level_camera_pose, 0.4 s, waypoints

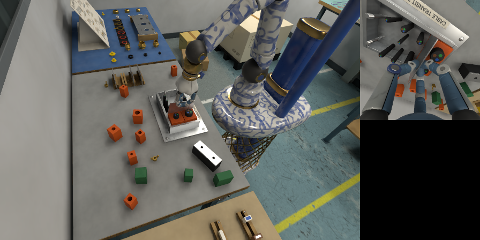R 47 592 590, -13 99 1, 31 5 -95, 0, tips 0 -10 147, 6 4 146, -5 4 146. Base. Camera 705, 5 77 64, 100 -7 0
R512648397487599501531505405000t500500500i500500500m500500500 B500500500

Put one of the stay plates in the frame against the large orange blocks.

R510652397495600502531504405001t500513493i485491489m515491489
